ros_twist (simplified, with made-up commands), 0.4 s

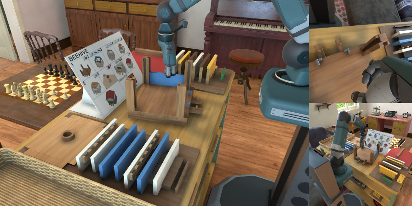R 541 79 201, 35 -49 -80, -47 65 -60, 9, tips 17 45 122, 23 67 96, 5 70 102. Base. Camera 192 964 611, 35 -77 -53, -91 -42 0

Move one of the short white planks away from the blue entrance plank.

twist: {linear: {x: -0.080, y: 0.220, z: 0.025}, angular: {x: 0.01, y: -0.01, z: 0.56}}
gripper: {position: 0.009}
thumb: {thumb_x: 0.000, thumb_y: 0.000, thumb_z: 0.000}
index: {index_x: 0.000, index_y: 0.000, index_z: 0.000}
middle: {middle_x: 0.000, middle_y: 0.000, middle_z: 0.000}
cmd_vel: {linear: {x: 0.000, y: 0.000}, angular: {z: 0.000}}
